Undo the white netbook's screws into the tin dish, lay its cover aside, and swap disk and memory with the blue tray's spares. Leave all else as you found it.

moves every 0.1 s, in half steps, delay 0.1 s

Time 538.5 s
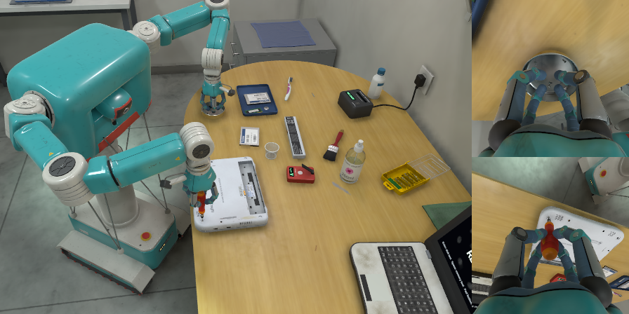C544 R486700416501600502542498591016t500484621i514500622m500514622r484500622e416659397 L490725553500600500514500401022t500517623i518500623m500482623r482500623e493657624

R500498500500620500500i461507464m505460462r539508465e499496502
R502498501500618500500i461507464m505460463r539508465
R501496503500618500500i461507464m505461463r539508465
R499502502501618503500i461507464m505461463r539508465e504500501
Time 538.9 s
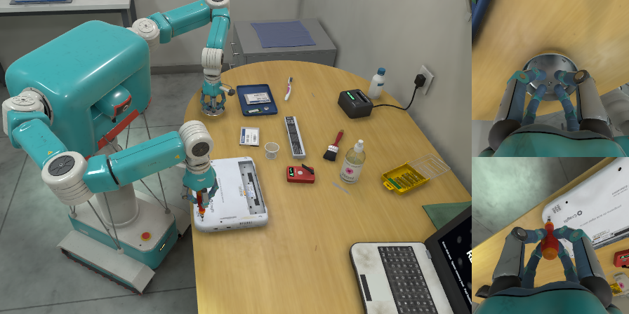C544 R486699416503600500597497526016t500484621i514500622m500514622r484500622e416658397 L490724553500600500514500401022t500517623i518500623m500482623r482500623e493655624

R503496499502618501500i461507464m505460463r539508465
R499494497500618500500i461507464m505460462r539508465
R498494499500618500500i461507464m505460463r539508465
R498498499499618502500i461507464m505461463r539508465e503494503
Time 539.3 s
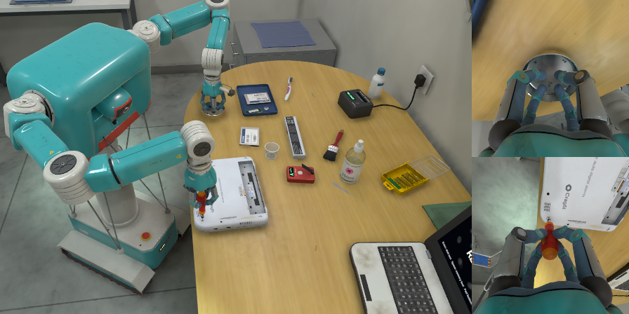C544 R487700416502600499582498442016t500484621i514500622m500514622r484500622e416658397 L490725553500600500514500401022t500517623i518500623m500482623r482500623e493656624

R500498500499616502500i461507464m505461463r539508465
R498496499500620500500i461507464m505460463r539508465
R498494499500618500500i461507464m505460463r539508465
R497498497500618500500t500529478i461507464m505460463r539508465
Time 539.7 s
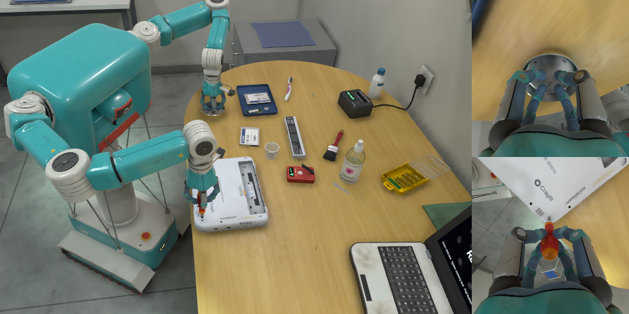C544 R487700416500600498508498400016t500484621i514500622m500514622r484500622e417658398 L490725553500600500514500401022t500517623i518500623m500482623r482500623e493657624

R498498499500610500500i461507464m505460463r539508465
R496498499500570500500i461507464m505460463r539508465e499494502
R497496501500526500500i461507464m505460463r539508465
Rt500528480i463508468m505462466r537509469
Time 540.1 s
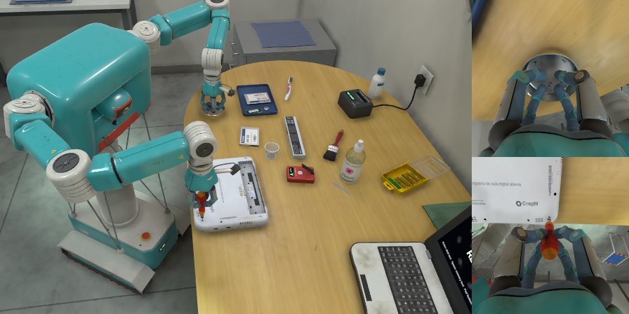C544 R486700415498600498440498420016t500484621i514500622m500514622r484500622e417658398 L490725553500600500514500401022t500517623i518500623m500482623r482500623e493656624

Rt500523485i469509477m507468476r531510478
Rt500523486i470509478m507468476r530509479
Ri470509478m506465471r530509479
R497494501i470509478m506464470r530509479
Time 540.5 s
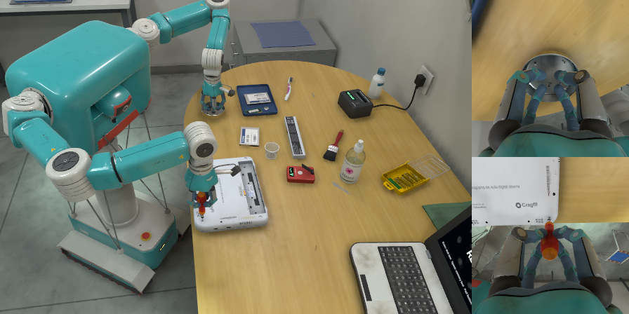C544 R486700415498600498438498421017t500484622i514500622m500515622r484500622e417657399 L490725553500600500514500401022t500517623i518500623m500482623r482500623e493656624

R497494501i470509478m506465470r530509479
Ri470509478m506465471r530509479
Ri470509478m506465471r530509479
Ri470509478m506465471r530509479
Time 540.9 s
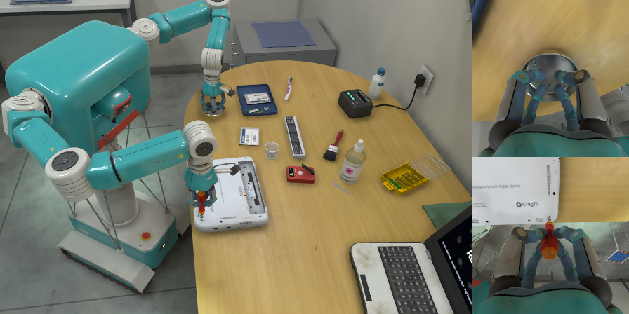C544 R486700415498600498438498421017t500484622i514500622m500514622r484500622e417657399 L490725553500600500514500401022t500517623i518500623m500482623r482500623e493656624

Ri470509478m506465471r530509479
Ri470509478m506465471r530509479
Ri470509478m506465471r530509479
R500498500i470509478m506465471r530509479
R500500500i470509478m506465471r530509479
R499502502i470509478m506465471r530509479
R497506501i470509478m506465471r530509479
R499504502500474500500i470509478m506465471r530509479
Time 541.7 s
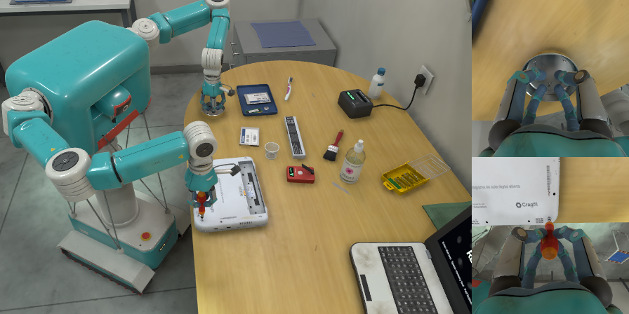C544 R486700415498600498438498421017t500484622i514500622m500514622r484500622e417657399 L490725553500600500514500401022t500517623i518500623m500482623r482500623e493656624

R499502502500428500500t500525484i468508476m506463469r532509477
R499502502500394500500t500527480i465508471m505461463r535508472
R499502502500384500500t500530477i462507466m505459458r538508467
R499502504500380500500t500531476i461506464m504459458r539507465e495500496
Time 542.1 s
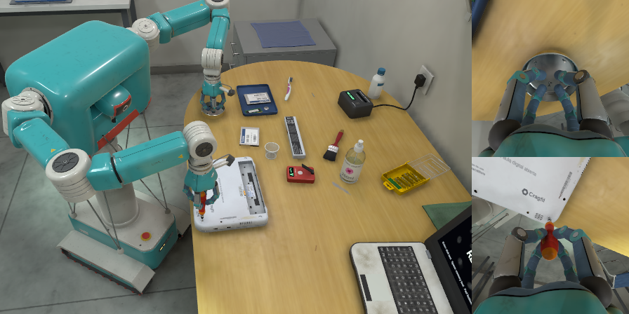C544 R486701415499600498488498401017t500484622i514500622m500514622r484500622e417658399 L490725553500600500514500401022t500517623i518500623m500482623r482500623e493656624

R497502503501380498500i461507464m505461463r539507465
R497502503501380498500i461507464m505462466r539507465
R497502501500380500500i461507464m505461465r539507466
R497502503498380499500i461507464m505460463r539507465e496500499
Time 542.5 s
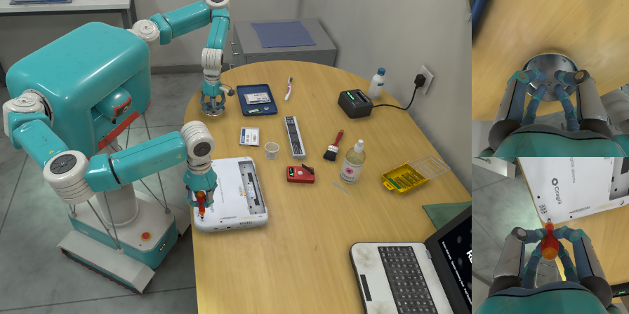C544 R486701416502600498568498427016t500484622i514500622m500514622r484500622e416658398 L490725553500600500514500401022t500517623i518500623m500482623r482500623e493656624

R497502503500380500500i461507464m505460462r539507465
R497502503500380500500i461507464m505460463r539507465
R497500501500380500500t500528479i464507469m506464469r537508470
R497500501500380500500t500530476i461507464m505461464r539507465
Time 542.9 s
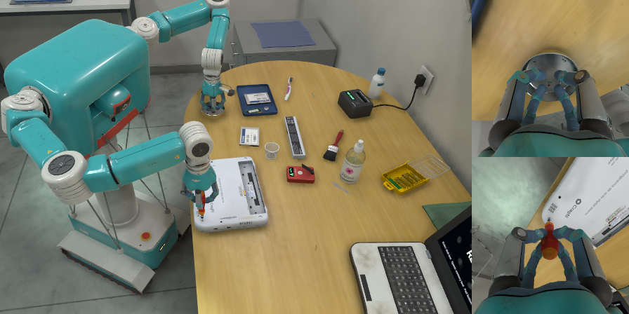C544 R486701416502600500600498507016t500484622i514500622m500514622r484500622e416659397 L490725553500600500514500401022t500517623i518500623m500482623r482500623e493655624

R496502499500382500500i461507464m505460461r539507465
R496502500501382498500i461507464m505460461r539507465e497500497
R496500499501382498500i461507465m505461465r539507466
R496500499500382500500i461507464m505461465r539507465
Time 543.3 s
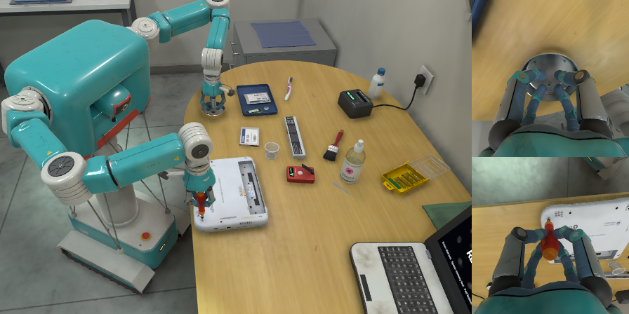C544 R486701416502600502559497581016t500484621i514500622m500514622r484500622e415659397 L490725553500600500514500401022t500517623i518500623m500482623r482500623e493655624

R498500499500382500500i461507464m505461464r539507465
R498500499500382500500i461507465m505461464r539508466
R498502499500382500500i461507464m505461464r539508466
R500500500500382500500i461507464m505461464r539508466e503496503
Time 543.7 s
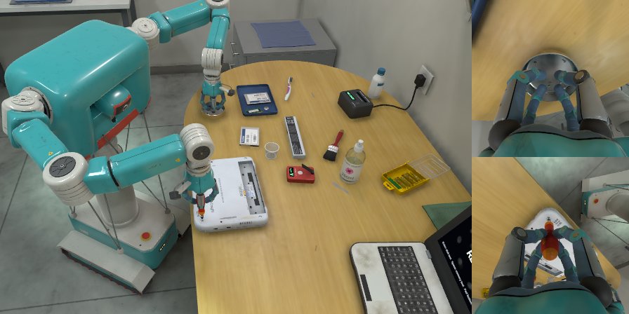C544 R485701416500600503476497597016t500485621i514500622m500514622r484500622e416660397 L490725553500600500514500401022t500517623i518500623m500482623r482500623e493655624

R500500500501382498500t500530477i461507464m505461464r539508466
R501502498501380498500i461507464m505461464r539508465
R500502500500380500500i461507464m505461464r539508465
R500500500500408500500i461507464m505461464r539508465
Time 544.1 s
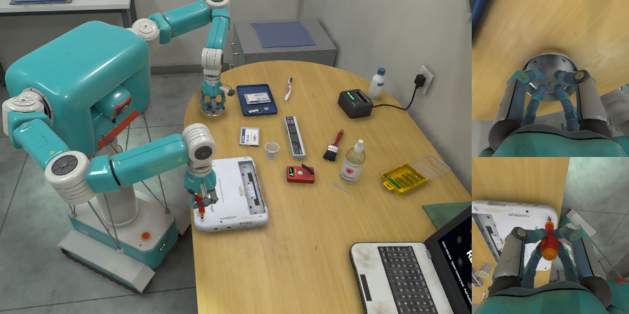C544 R486701415498600501410498544016t500485621i514500622m500514622r484500622e417659398 L490725553500600500514500401022t500517623i518500623m500482623r482500623e493656624

R500500500500454500500i461507464m505461464r539508466
Ri461507464m505461464r539508465
R497500501500498500500i461507464m505461464r539508465
Ri461507464m505461464r539508465
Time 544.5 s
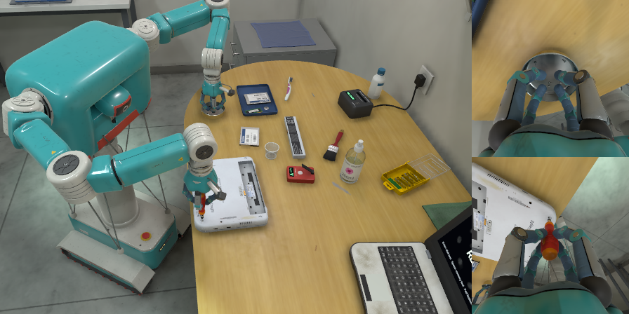C544 R486701415497600500401497514016t500485621i514500622m500514622r484500622e418659399 L490725553500600500514500401022t500517623i518500623m500482623r482500623e493656624

R497498501i461507464m505461464r539508465
R497494501i461507464m505461464r539508465
R497490501500526500500i461507464m505461464r539508466
R497490501500572500500i461507464m505461463r539508465e496492499
R497494503500606500500t500526482i466508472m506465471r534509473e495492496
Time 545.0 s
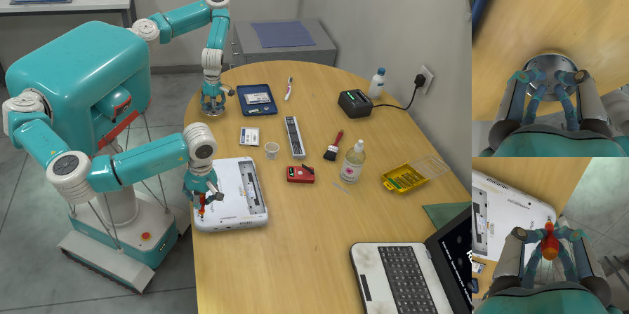C544 R486700415498600501404497528016t500484621i514500622m500514622r484500622e417659398 L490725553500600500514500401022t500517623i518500623m500482623r482500623e493656624

R497496503500616500500t500524484i468509476m507468476r532509477
R497498501500618500500t500526481i465508471m506463468r535509473
R499492502500618500500t500529478i462507466m504458458r538508468
R497496503499618502500t500530476i461507463m504458456r539507465
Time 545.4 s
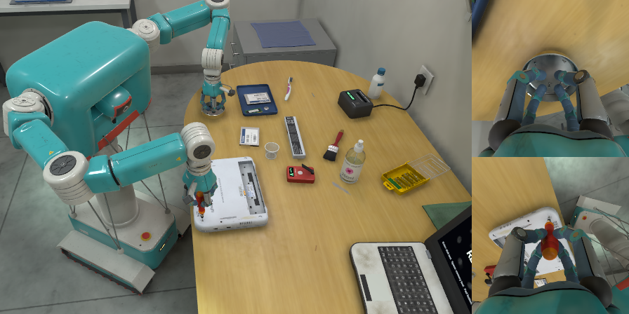C544 R485700415500600502458498591017t500484621i514500622m500514622r484500622e416659397 L490725553500600500514500401022t500517623i518500623m500482623r482500623e493656624

R499498504501618503500i461507464m505460462r539507466e496496499
R499498504502616501500t500530477i461507464m505462466r539507466
R499496502500618500500i461507464m505461465r539508466
R499498502499618502500i461507464m505460463r539508466
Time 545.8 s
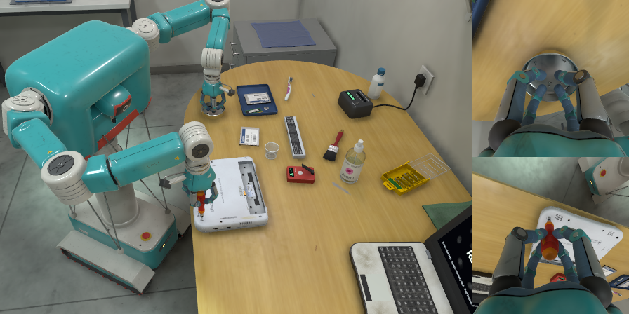C544 R485700416501600502542497591016t500484621i514500622m500514622r484500622e415658397 L490725553500600500514500401022t500517623i518500623m500482623r482500623e493655624

R501496503499618502500i461507464m505460462r539508466e500496500
R501496503500618500500i461507464m505460463r539508466
R499496502500618500500i461507464m505461463r539508466
R500494500500620500500i461507464m505461463r539508466
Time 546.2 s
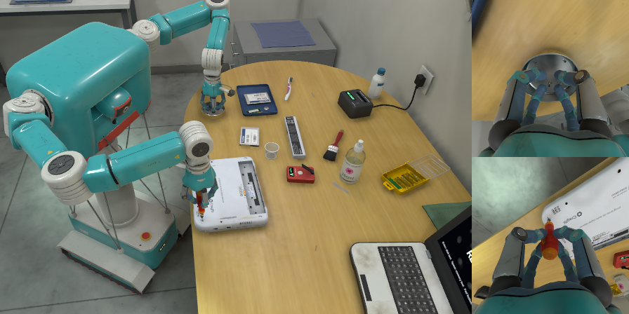C544 R486700416502600500597498526016t500484621i514500622m500514622r484500622e416658397 L490725553500600500514500401022t500517623i518500623m500482623r482500623e493656624

R500496500499620502500i461507464m505460463r539508466e503494503
R502498501499618502500i461507464m505460463r539508466 Le501496498
R500496500500618500500i461507464m505460463r539508466
R498494499501618498500i461507464m505460463r539508466
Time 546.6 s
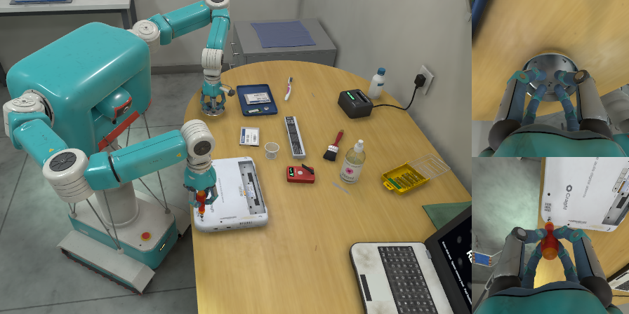C544 R486699416501600498582498442016t500484621i514500622m500514622r484500622e416657398 L490725553500600500514500401022t500517623i518500623m500482623r482500623e493656624

R499500497500618500500i461507464m505460463r539508466
R501498498500618500500i461507464m505460463r539508466
R500496500500618500500i461507464m505460463r539508466
R498496499502618501500i461507464m505460463r539508466
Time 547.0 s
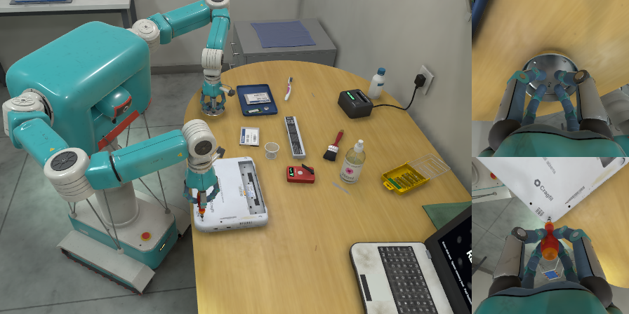C544 R486700415500600497509497400016t500484621i514500622m500514622r484500622e417657398 L490725553500600500514500401022t500517623i518500623m500482623r482500623e493656624

R498496499502618501500i461507464m505460463r539508466
R498498499499590502500i461507464m505460463r539508466
R498496499499546502500i461507464m505460463r539508466
R497496501t500528479i463508468m506462467r537509469
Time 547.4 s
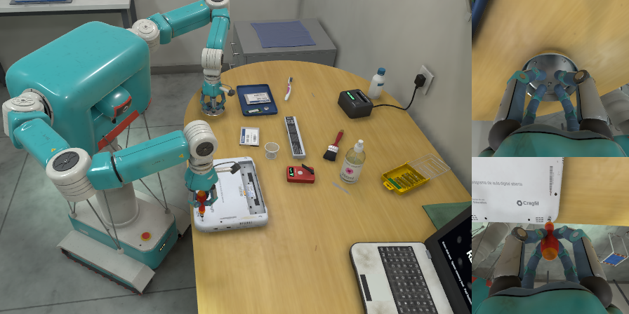C544 R486700415498600498440498420016t500484621i514500622m500514622r484500622e418657399 L490725553500600500514500401022t500517623i518500623m500482623r482500623e493655624

R497496501t500523485i469509477m507468476r531510478e496492499
Ri470509478m507468476r530510480
Ri470509478m506465471r530510480
Ri470509478m506464470r530510479
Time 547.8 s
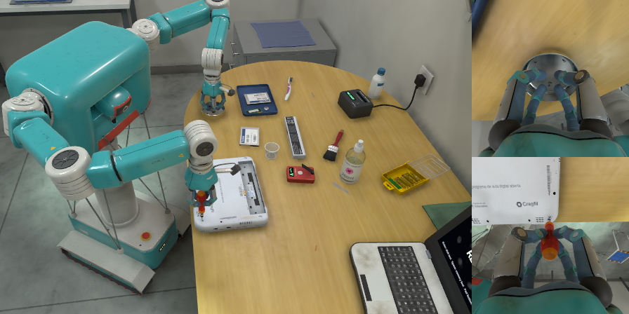C544 R486699415498600499438498421017t500484622i514500622m500515622r484500622e418656399 L490725553500600500514500401022t500517623i518500623m500482623r482500623e493655624

Ri470509478m506464471r530510479
Rt500523485i470509478m506465471r530509479
R500498500i470509478m506465471r530509479
R500500500i470509478m506465471r530509479
Ri470509478m506465471r530509479
Ri470509478m506465471r530509479
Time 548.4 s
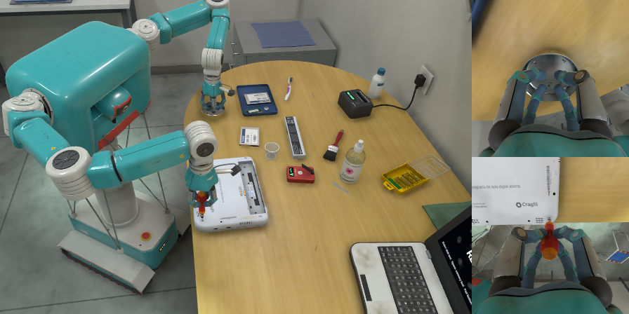C544 R486700415498600499438498421017t500484622i514500622m500514622r483500622e418657399 L490725553500600500514500401022t500517623i518500623m500482623r482500623e493655624

Ri470509478m506465471r530509479
Ri470509478m506465471r530509479
R497498501i470509478m506465471r530509479
R497500501i470509478m506465471r530509479
R497504501i470509478m506465471r530509479
R497506501500492500500i470509478m506465471r530509479
R499506502500452500500t500524484i468508476m506463469r532509477
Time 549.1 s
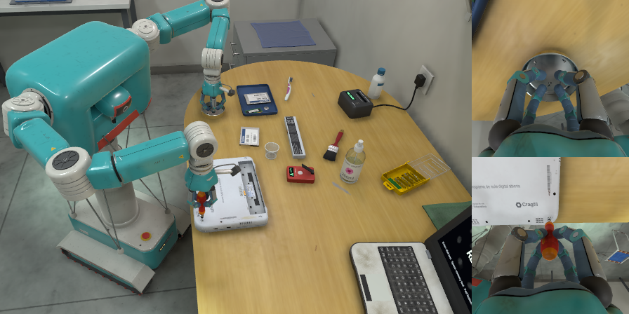C544 R486700415498600499438498421017t500484622i514500622m500514622r484500622e417657399 L490725553500600500514500401022t500517623i518500623m500482623r482500623e493655624

R500506500501410498500t500527481i465508471m505461464r536508472
R499506502501388498500t500529478i462507467m505459459r538508468
R497506501500380500500t500530476i461507464m505459459r540507465
R497506503498380499500i461507464m505460462r540507465e495500496
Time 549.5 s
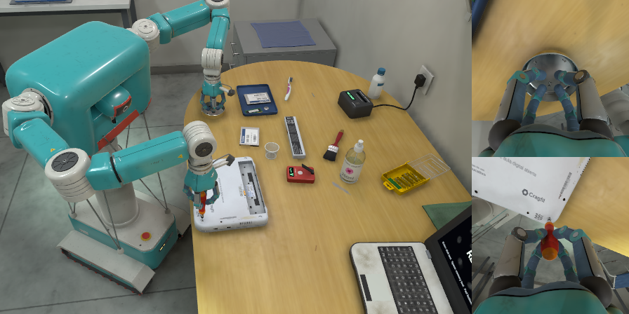C544 R487700415500600498489498401016t500484622i514500622m500514622r484500622e417658398 L490725553500600500514500401022t500517623i518500623m500482623r482500623e493655624

R497506503498380499500i461507464m505461464r539507465
R497504501500380500500i461507464m505461465r539507465
R497504501500380500500i461507464m505461464r539507465
R496504500500380500500i461507464m505460462r539507465
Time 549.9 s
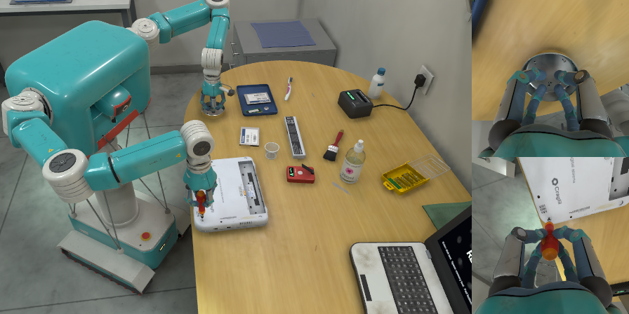C544 R486700416502600498569497428016t500485621i514500622m500515622r484500622e416658398 L490725553500600500514500401022t500517623i518500623m500482623r482500623e493655624

R496504500500380500500i461507464m505460463r539507465e495502496
R496504500500382500500i461507464m505461464r539507465
R496502500500380500500t500528479i463507468m506463468r537508469
R496504500500382500500i462507467m505462466r538508468
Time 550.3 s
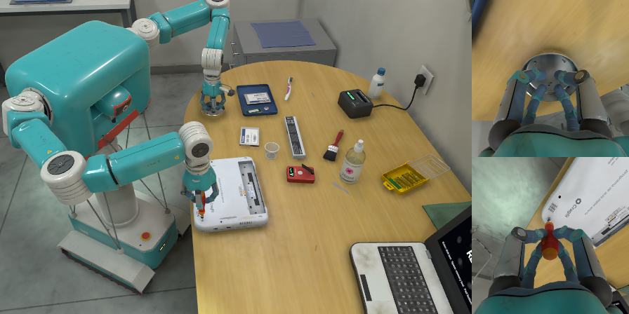C544 R486701416503600500600497507016t500485621i514500622m500514622r484500622e415658397 L490725553500600500514500401022t500517623i518500623m500482623r482500623e493655624

R496504499500380500500t500530477i461507464m505460461r539507465
R496504499500380500500i461507464m505459461r539507465e500500500
R498504499500380500500i461507464m505460463r539508465
R498504499498380499500i461507464m505461465r539508465
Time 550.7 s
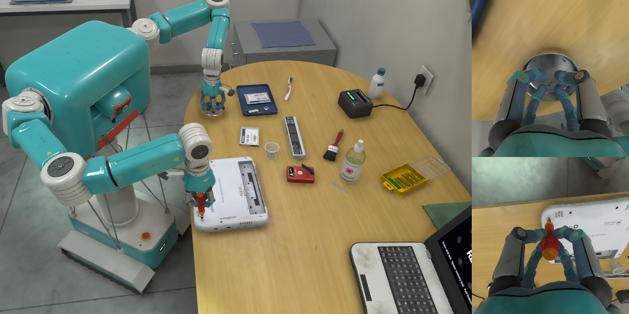C544 R486701416502600502559497580016t500485621i514500622m500514622r484500622e415659397 L490725553500600500514500401022t500517623i518500623m500482623r482500623e493655624

R498504499500382500500i461507464m505461464r539508465
R498504499500380500500i461507464m505460463r539508465
R498504499500380500500i461507464m505460463r539508465e503500503
R498504499500382500500i461507464m505461463r539508465
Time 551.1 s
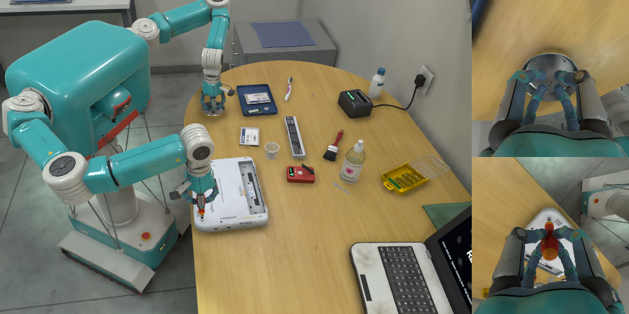C544 R486701415500600502476498597016t500485621i514500622m500515622r484500622e416659397 L490725553500600500514500401022t500517623i518500623m500482623r482500623e493655624

R500504500500380500500i461507464m505461463r539508465
R500504500500380500500i461507464m505461463r539508465
R500504500500388500500i461507464m505460463r539508465
R500504500500428500500i461507464m505460463r539508465
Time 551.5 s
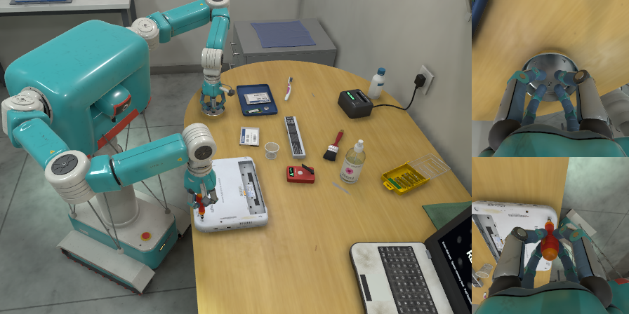C544 R486701415498600501411498545016t500485621i514500622m500515622r484500622e417659398 L490725553500600500514500401022t500517623i518500623m500482623r482500623e493655624

R499504502500472500500i461507464m505461463r539508465
Ri461507464m505461464r539508465
Ri461507464m505461463r539508465
R497502501i461507464m505460463r539508465
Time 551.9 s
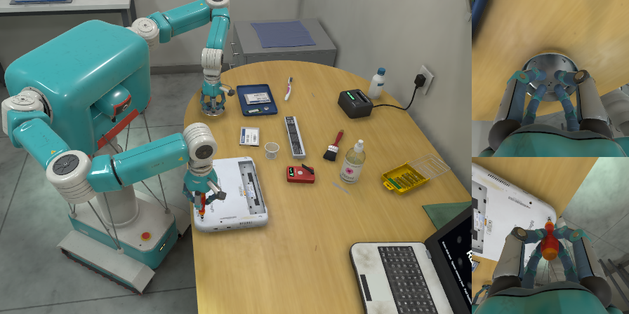C544 R486701415498600500401498514016t500485621i514500622m500515622r484500622e417659399 L490725553500600500514500401022t500517623i518500623m500482623r482500623e493655624

R497498501i461507464m505460463r539508465
R497494501500508500500i461507464m505461463r539508465
R497494501500548500500i461507464m505460463r539508465e497492497
R497494501502592501500t500528480i463508468m505462467r537509469
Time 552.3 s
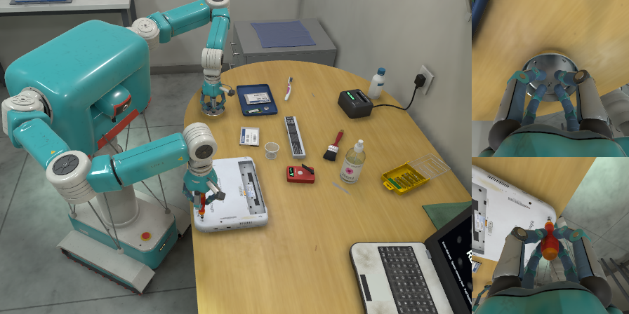C544 R486700415498600500402498521016t500485621i514500622m500514622r484500622e417659398 L490725553500600500514500401022t500517623i518500623m500482623r482500623e493655624

R497494501502614501500t500523485i469509477m507468476r531510478
R497494501500616500500i470509478m507468476r530510479
R497498503499616502500t500525483i467508474m505462466r534509475
R497496503499616502500t500528480i463507469m505459461r537508470e494496498
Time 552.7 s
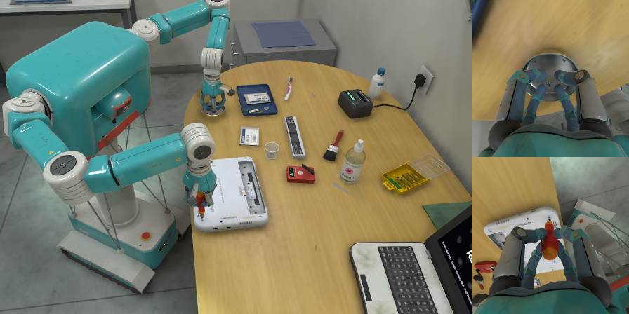C544 R485700415499600502449498586017t500484622i514500622m500515622r484500622e416659397 L490725553500600500514500401022t500517623i518500623m500482623r482500623e493655624

R499496504499618502500t500530476i461507463m504458455r540507465
R499496504500618500500i461507464m505459460r539507465
R499500504500618500500i461507464m505461464r539507465e497500497
R500496500500618500500i461507464m505461464r539507465
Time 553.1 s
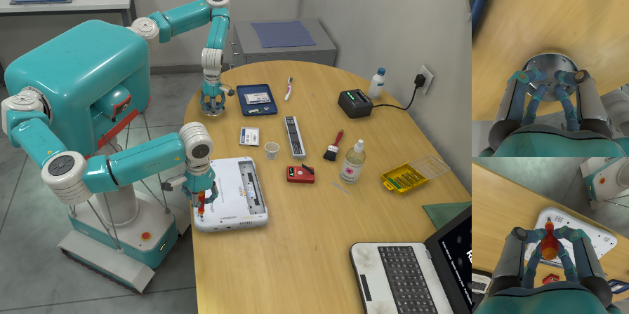C544 R485700416501600502532498595016t500484621i514500622m500514622r484500622e416659397 L490725553500600500514500401022t500517623i518500623m500482623r482500623e493655624

R499496502500618500500i461507464m505460463r539507465
R499496502502618501500i461507464m505460462r539507465
R501498503501618503500t500530477i461507464m505460462r539507465e502494501
R502496501499620502500i461507464m505460463r539507465
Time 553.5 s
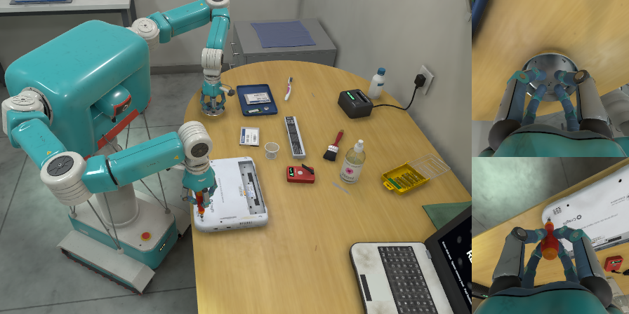C544 R486700416502600501593497536016t500484621i514500622m500514622r484500622e415658397 L490725553500600500514500401022t500517623i518500623m500482623r482500623e493655624

R500496500499618502500i461507464m505460463r539507465
R500494500500616500500i461507464m505460463r539507465
R498498499500618500500i461507464m505460462r539507465
R500498500500620500500i461507464m505460462r539507465
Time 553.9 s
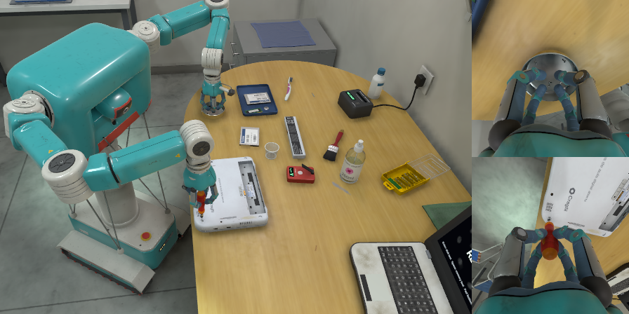C544 R486700416502600499588498452016t500484621i514500622m500514622r484500622e416657397 L490725553500600500514500401022t500517623i518500623m500482623r482500623e493656624

R500498500500618500500i461507464m505460463r539507465e502494505
R500496500500618500500i461507464m505460463r539508465
R500496500500618500500i461507464m505460463r539508465
R499504497501618503500i461507464m505460462r539508465
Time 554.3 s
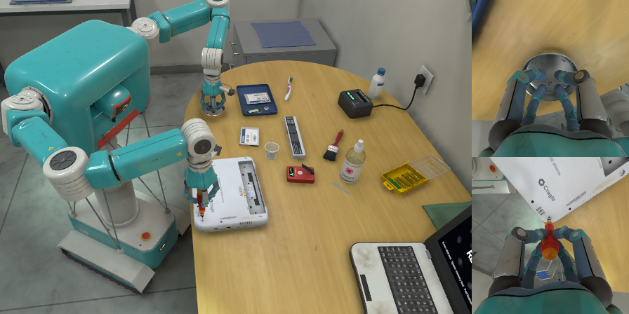C544 R486700416501600498519498402016t500484621i514500622m500514622r484500622e417656398 L489725553500600500514500401022t500517623i518500623m500482623r482500623e493655624

R499496497500618500500i461507464m505460462r539508465e501494503
R496494499500610500500i461507464m505460463r539508465 Le500506500
R497494501500570500500i461507464m505460463r539508465
R500500500499528502500i461507464m505460463r539508465
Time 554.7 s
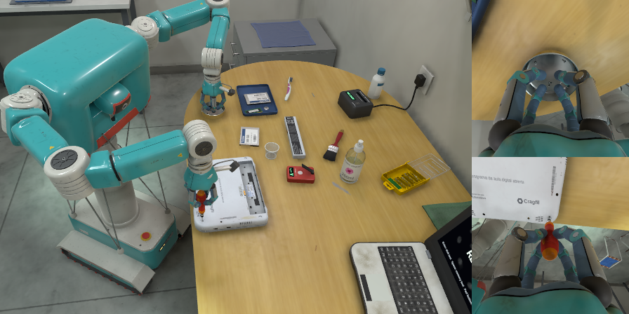C544 R486700415499600499442498418016t500484621i514500622m500514622r484500622e417656399 L489725553500600500514500401022t500517623i518500623m500482623r482500623e493655624

Rt500528479i463508468m505462466r537508469
Rt500523485i469509477m507467475r531510478
Ri470509478m507468475r530510479
Ri470509478m506465471r530510479
R497498501i470509478m506464471r530509479
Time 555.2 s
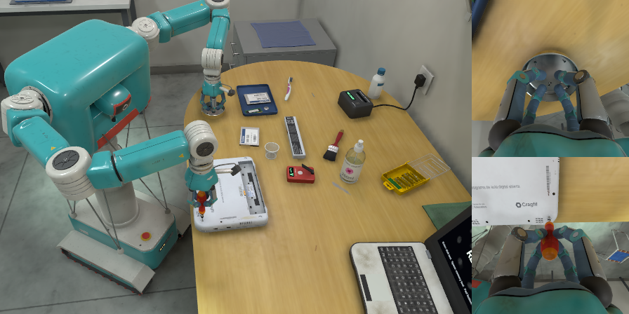C544 R486700415498600498438497422017t500484622i514500622m500515622r484500622e418657399 L490725553500600500514500401022t500517623i518500623m500482623r482500623e493656624

R497500501i470509478m506464471r530509479
R498504499t500523485i470509478m506465471r530509479
R498506499i470509478m506465471r530509479
R499504502501474498500i470509478m506465471r530509479
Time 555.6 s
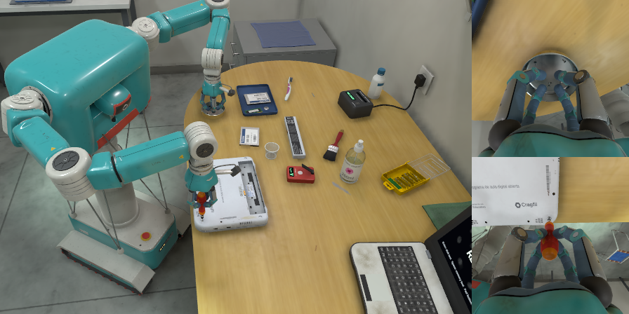C544 R486701415498600498438497421017t500484622i514500622m500514622r484500622e417657399 L490725553500600500514500401022t500517623i518500623m500482623r482500623e493656624

R499504502501428498500t500526483i466508474m505462466r534509475
R499504502500394500500t500528480i463507469m505460461r537508470
R499504502500382500500t500530476i461506464m504458457r540507465
R497504503500382500500i461507464m505459460r539507465e495500496
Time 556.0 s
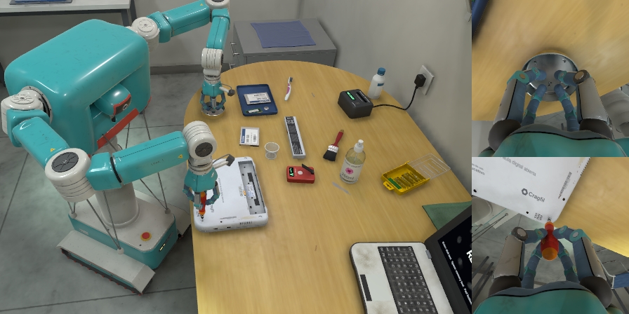C544 R487701415500600498489498401016t500484622i514500622m500514622r484500622e417658399 L490725553500600500514500401022t500517623i518500623m500482623r482500623e493656624

R497504503500380500500i461507464m505461464r539507465
R497504503500380500500i461507464m505462465r539507465
R497504501500380500500i461507464m505461464r539507465
R496504500500380500500i461507464m505460463r539507466
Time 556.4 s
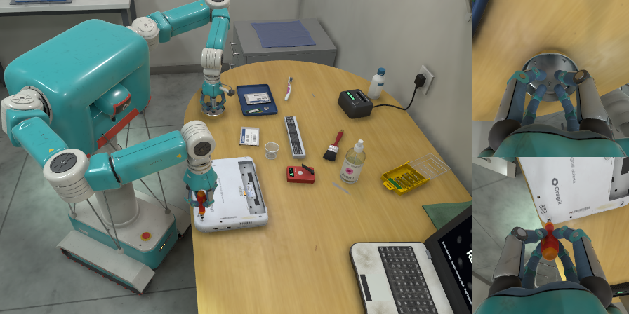C544 R486701416502600498569497428016t500485621i514500622m500515622r484500622e416658398 L490725553500600500514500401022t500517623i518500623m500482623r482500623e493656624

R496504500500382500500i461507464m505460463r539507466e493500495
R496504500500380500500i461507464m505461464r539507466
R496504500500378500500i461507464m505461464r539507466
R496504500500380500500t500530477i461507464m505461463r539507465
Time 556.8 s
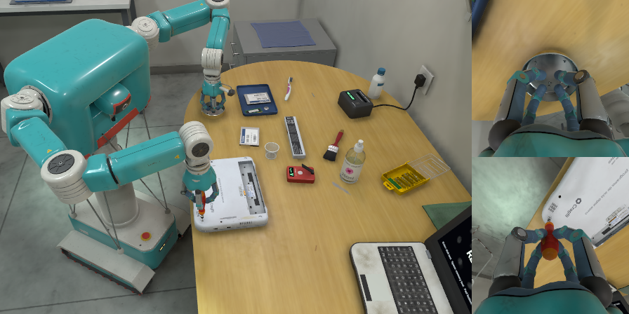C544 R486701416503600500600497506016t500485621i514500622m500515622r484500622e415658397 L490725553500600500514500401022t500517623i518500623m500482623r482500623e493655624

R496504499500382500500i461507464m505460463r539507465
R496504499500380500500i461507464m505460463r539507465
R496504499500378500500i461507464m505461463r539508465e500500500
R498504499500380500500i461507464m505461463r539508465
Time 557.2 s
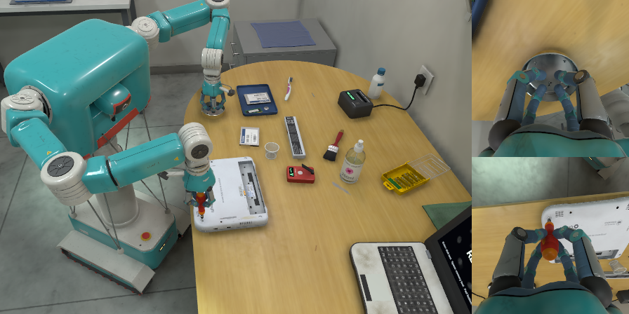C544 R486701416502600502559497581016t500485621i514500622m500514622r484500622e415659397 L490725553500600500514500401022t500517623i518500623m500482623r482500623e493655624

R498504499500382500500i461507464m505461463r539508465
R498504499500380500500i461507464m505460463r539508465
R499504497500382500500i461507464m505460463r539508465
R499504497500380500500i461507464m505460463r539508465
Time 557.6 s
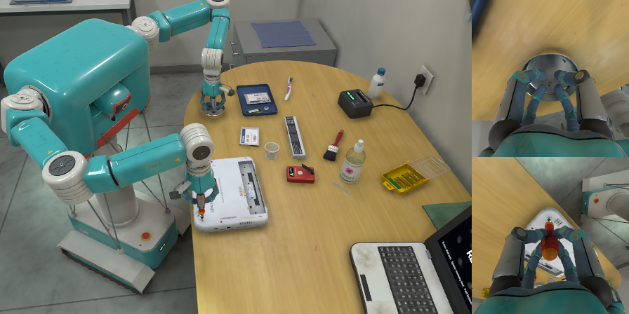C544 R486701415500600502476498597016t500485621i514500622m500514622r484500622e416659397 L490725553500600500514500401022t500517623i518500623m500482623r482500623e493655624

R498504499500380500500i461507464m505461463r539508465e504498501
R500504500500380500500i461507464m505461463r539508465
R501504498501380498500i461507464m505461463r539508465
R500504500501406498500i461507464m505460463r539508465
